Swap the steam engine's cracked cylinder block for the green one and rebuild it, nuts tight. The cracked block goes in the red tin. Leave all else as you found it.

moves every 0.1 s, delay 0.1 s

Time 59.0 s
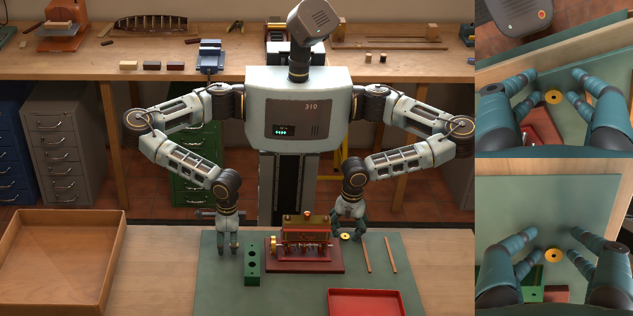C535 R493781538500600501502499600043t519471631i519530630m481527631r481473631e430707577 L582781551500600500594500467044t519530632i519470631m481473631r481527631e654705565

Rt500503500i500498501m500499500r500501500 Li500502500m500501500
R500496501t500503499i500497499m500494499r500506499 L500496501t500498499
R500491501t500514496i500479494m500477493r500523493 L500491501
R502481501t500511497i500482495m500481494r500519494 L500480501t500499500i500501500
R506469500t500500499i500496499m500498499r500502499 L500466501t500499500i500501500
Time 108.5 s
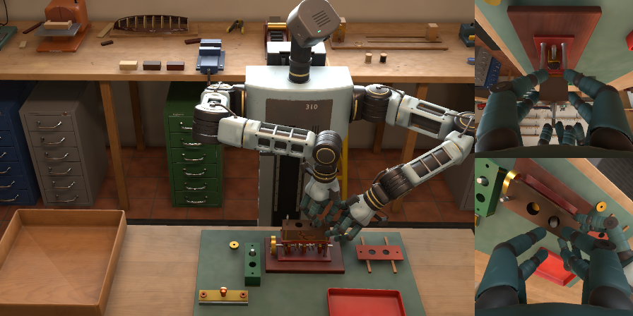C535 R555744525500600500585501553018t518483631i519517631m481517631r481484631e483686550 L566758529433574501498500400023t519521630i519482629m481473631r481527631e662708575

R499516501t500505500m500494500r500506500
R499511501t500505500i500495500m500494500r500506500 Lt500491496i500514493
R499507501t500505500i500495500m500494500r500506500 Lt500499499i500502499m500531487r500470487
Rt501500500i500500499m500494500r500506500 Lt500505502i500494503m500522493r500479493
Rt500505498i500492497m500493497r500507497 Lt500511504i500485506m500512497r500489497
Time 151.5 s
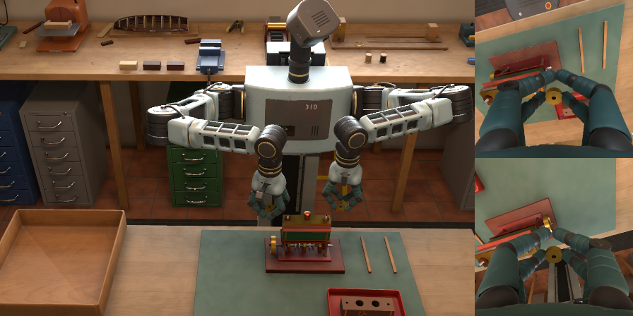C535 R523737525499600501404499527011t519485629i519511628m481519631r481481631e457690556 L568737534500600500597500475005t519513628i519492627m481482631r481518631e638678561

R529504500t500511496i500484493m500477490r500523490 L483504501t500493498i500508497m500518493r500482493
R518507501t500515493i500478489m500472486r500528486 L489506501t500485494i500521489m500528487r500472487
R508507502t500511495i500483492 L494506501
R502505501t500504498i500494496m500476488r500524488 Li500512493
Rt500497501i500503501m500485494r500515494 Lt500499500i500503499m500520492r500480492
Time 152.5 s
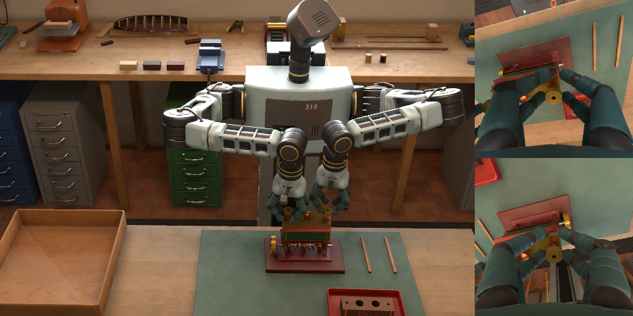C535 R533740524499600500403499525012t519485629i519512628m481518630r481482631e463690554 L562740533500600500597500475014t519517630i519486629m481481631r481519631e634678558

Ri500484492r500527487 Lt500485493i500521489m500528486r500472486
Rt500504499i500493497m500476489r500524489 Lt500490496i500515492r500473487
R500501502t500497501i500503501m500485494r500515494 L499500501t500497500i500505498m500522491r500478491
R500502501t500491504i500512505m500495499r500505499 L499501502t500504502i500495502m500512496r500488496
R500503501t500490503i500514505m500497499r500503499 L499502502t500510503i500487505m500503499r500497499
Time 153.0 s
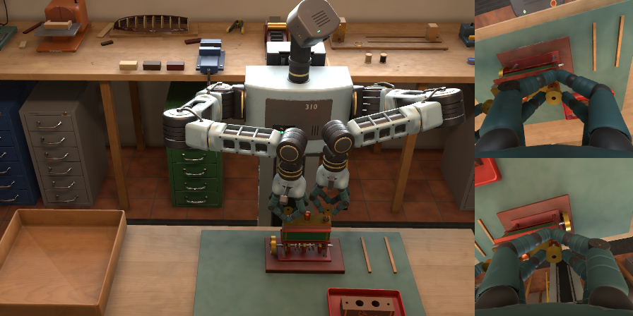C535 R533740524499600500403499525000t519490627i519504625m481518630r481482631e463690554 L562740533500600500597500475000t519509627i519496625m481482630r481518630e634678558

R500502501t500497501i500505502m500490497r500510497 L499502502
R500503501t500509496i500489495m500479491r500521491 L499503501t499501501i500498501m500511497r500490497
R500504501t500515493i500479489m500472486r500528486 L500504501t499490496i500513494m500522491r500479491
R500504501t500512495i500482491 L500504501t500484494i500522489m500528487r500472487
R500504501t500505498i500491495m500474487r500526487 L500504501t500488495i500517491
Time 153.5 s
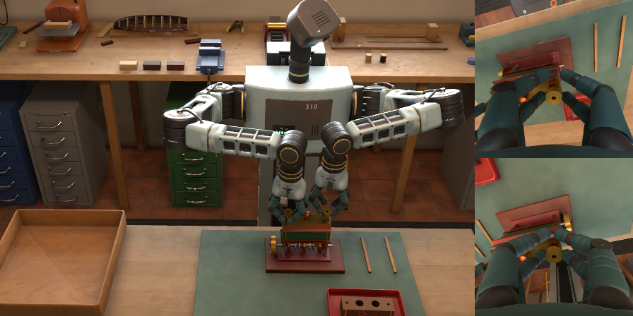C535 R533742524499600500403499525000t519492626i519503624m481518630r481483631e463691553 L562742533500600500597500475000t518510627i519494626m481483631r481518631e634679558

R500503501t500498501i500501501m500483493r500517493 L500503501t500494497i500509495m500526487r500473487
Rt500492504i500510505m500493498r500507498 Lt500501500i500499500m500517493r500483493
Rt500490504i500514505m500497499r500503499 Lt500507503i500491504m500507498r500493498
Rt500497502i500505502m500490497r500510497 Lt500510504i500487505m500503499r500497499
Rt500508496i500490495m500479491r500521491 Lt500507503i500490504m500505499r500495499
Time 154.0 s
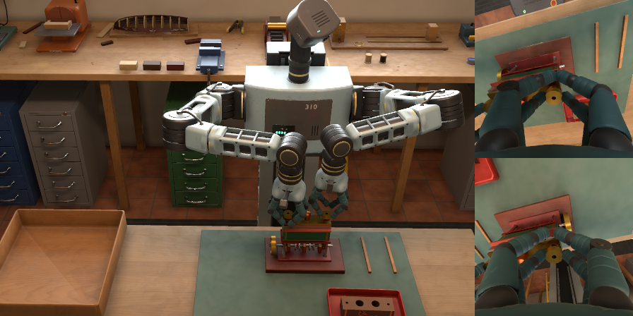C535 R533743524499600500403499525012t519484630i519512628m481519631r481482631e463692553 L562743533500600500597500475003t518512628i519493627m481482631r481518631e634679558

Rt500515493i500480489m500472486r500528486 Lt500496498i500505498m500516494r500484494
Ri500483491 Lt500486494i500519491m500527488r500474488
R497500503499515500500t500516490i500476482m500459472r500541472 L502500500499515500500t500475486i500534476m500542472r500459473
R494500505499539499500t500510495i500484490m500465480r500534480 L505501498499539500500t500471479i500538463m500551453r500450454
R492500508499560499500t500504498i500493496m500473487r500526487 L508501496499560500500t500478484i500530472m500548459r500452459
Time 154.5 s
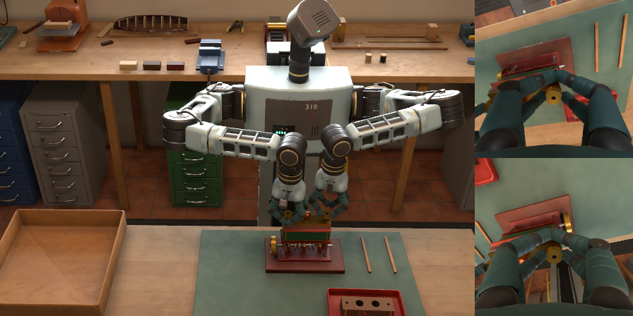C535 R533743525500600500406500534000t519492626i519502624m481517630r481483630e462691554 L562743533500600500594500466000t518507626i519498624m481483631r481517631e635680557

R492500510500569500500t500498501i500502501m500482493r500517493 L508501494500569499500t500484489i500523481m500543468r500457468e506512498
R494500512501572500500t500491503i500511504m500492497r500508497e494491505 L506500492500572499500t500489494i500516488m500537477r500463477e503511497
R496500512501572500500t500489504i500516505m500497499r500503499e496489505 L504500490500572500500t500495497i500509494m500530484r500470484e501510496
R498500513500572500500t499500500i500501500m500484494r500517494 L502500490499572500500t500501500i500500499m500521490r500479490
R501500513500572500500t500521489i500473482m500461476r500539476 L500500490499572500500t500507503i500491503m500512496r500488496
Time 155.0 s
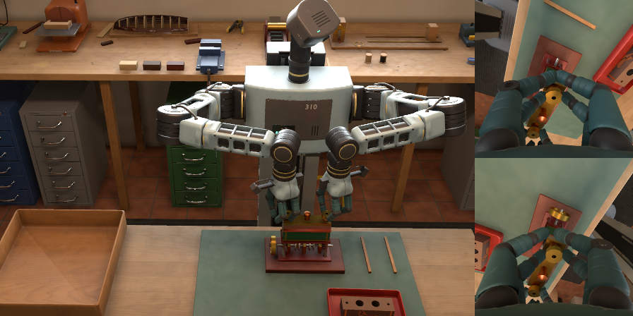C535 R530743528500600500484500599014t519483629i519513628m481518630r481481631e458687556 L565743529499600500516500401000t518508626i519497624m481483631r481517631e637685556

R503500512501572500500t500535475i500456458m500449452r500551452 L497500490499572500500t500512504i500483506m500503499r500497499
R506500511501573500500i500463462m500449449r500552449 L494500491500572500500
R508500510501573500500t500522484i500471471m500452458r500548457 L492501493500573500500m500503499r500497499
R509499508500572500500t500506496i500490493m500469482r500531482e509486502 L491501494499572500500t500504501i500493502m500500499r500500499e489506493
R506500504500541500500t500487505i500517507m500497499r500503499 L495500498499541500500t500505501i500493501m500497500r500504500
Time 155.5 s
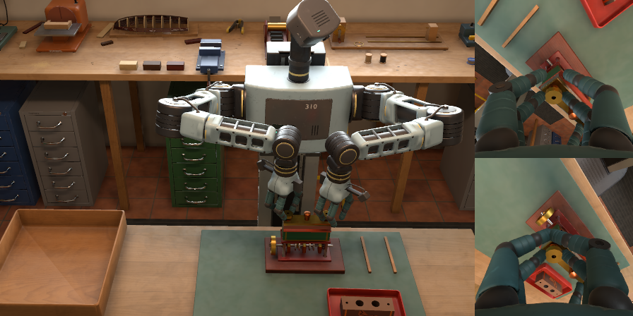C535 R532743533499600500582500557000t518493625i519501622m481517630r481483630e460683557 L563743525500600501418500442023t518520630i519481629m481481631r481519631e634690553

R499499500500493500500t500480506i500526509m500507501r500494501 L501500502499493500500i500494501m500496500r500505500
R493500497500453500500m500507501r500493501 L507499505500453500500i500496501m500496501
R491500494500434500500t500491503i500515504m500507501r500494501 L508500508500434500500m500498500
R493500492500429500500m500503500r500497500 L507499510500429500500
R495500491500428500500t500501500i500501501 L505499512500428500500t500499500i500501500e505490506
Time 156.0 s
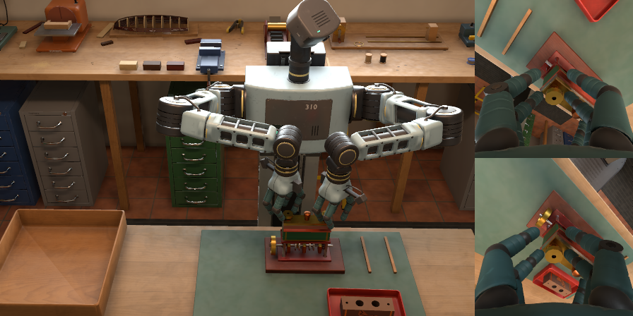C535 R531743532500600500560500580036t518473631i519525631m481524631r481476631e459685557 L564743526500600500440500420034t518525631i519475631m481477631r481524631e636688555

R498499491500427500500m500499500r500501500 L502499512500427500500i500501500e503488506
R500499490500427500500t500502499i500499500 L500499512500427500500e499488504
R502500490499428500500 L497500512500428500500i500501500e498489503
R504500491499428500500m500499500r500501500 L495500511500428500500m500501500r500499500e496488502
R507500493499428500500t500510500i500490500m500495500r500505500 L493500510501428500500t500496500i500505500m500505500r500496500e493488501
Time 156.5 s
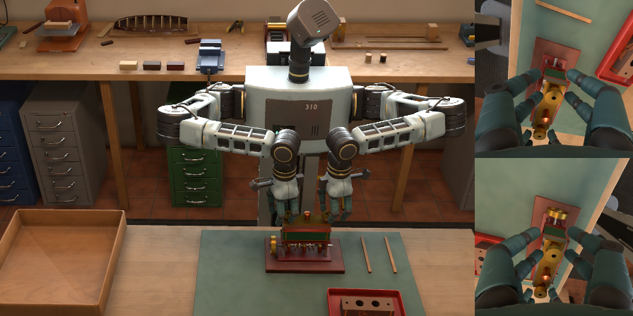C535 R530743527500600500454500589034t518475631i519525631m481524631r481477631e460690555 L565743531500600499546499411032t518524631i519476631m481477631r481524631e636683557

R509499494499428500500r500505500 L491499508500428500500e490487501
R505500497499459500500t500504500i500495500m500495500r500505500 L494499505500459500500t500496500i500505500r500496500
R498500502500507500500t500503500i500495500m500495500r500505500 L501499501500507500500t500496500i500505500m500499500r500496500
R493499506500547500500t500504499i500493498m500492498r500508498e494493504 L506499496500547501500t500496500i500505500m500499500r500496500
R492499508500566500500t500518493i500474488m500474488r500527487e492490506 L508500494500566500500t500496500r500501500
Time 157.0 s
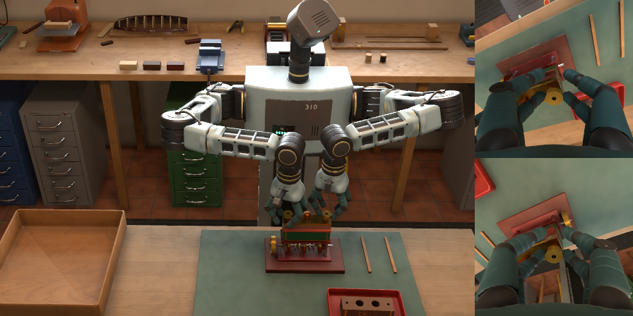C535 R532743525500600500414500551017t518484631i519516631m481519631r481480632e461691554 L563743533500600499586499449020t518518631i519482631m481479631r481521631e635681557

R493500510500571500500t500527484i500461472m500459472r500543471 L507500492500571500500t500496498i500508497m500510497r500491497
R495499512500572500500t500524484i500466473m500457469r500544468 L504500491500572500500t500481491i500529484m500533484r500469484
R498499513500573500500t500491504i500512505m500497500r500503500 L502499490500573500500t500470481i500543466m500547466r500454466
R500499513500573500500r500504500 L499499490500573500500t500471479i500540463m500550457r500450457e496510494
R503499512500572500500t500491504i500513505m500496501 L497499490499572500500t500478485i500530473m500547463r500454464e494507494
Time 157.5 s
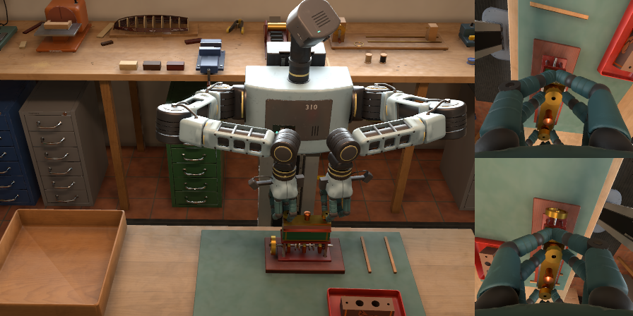C535 R530743530500600499506501600000t518491628i519506627m481518631r481482631e458687557 L565743528499600501494501400000t518507626i519498625m481483630r481517630e637687556

R505499511501572500500t500493502i500510503m500496500r500504500 L494499491499572500500t500484490i500524481m500542472r500459472e491507493
R507500510501572500500t500490500i500512501m500503499r500497499 L492499493499572500500t500488492i500519485m500538476r500463477e491508493
R508500508500572500500m500505499r500496499 L491499495499572500500t500501499i500502497m500521490r500479490e490508493
R505500505500541500500r500496498 L494499498499542501500t500515504i500481505m500501499r500500499
R499499501500494499500m500503499 L501499502500494501500t500519505i500475507m500494501r500506501
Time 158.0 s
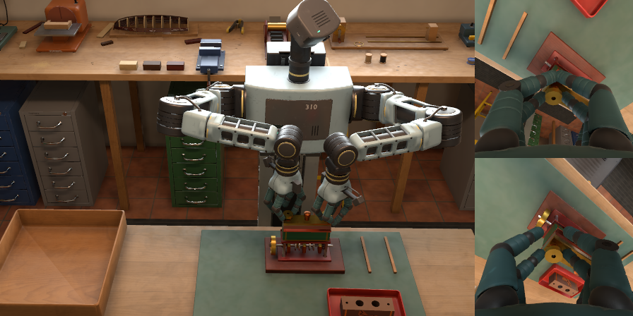C535 R533743533499600500592501540030t518477631i519523631m481522632r481478632e461682557 L562743524500600500408500460000t518509626i519497624m481482630r481517630e633690553

R493500497500453499500t501500500i500501500r500499500 L506499506500453500500t500515504i500478506m500494501r500507501
R491500494500434500500i500499500e494510499 L508500508500433500500i500488503m500494501r500506501
R493500492500428500500t500501500i500499500 L507500510500428500500t500501500m500497500r500503500
R495499491500428500500 L505500511500428500500t500499500i500499500m500499500e507489507
R498499490500428500500 L503499512500428500500i500501500m500501500r500499500
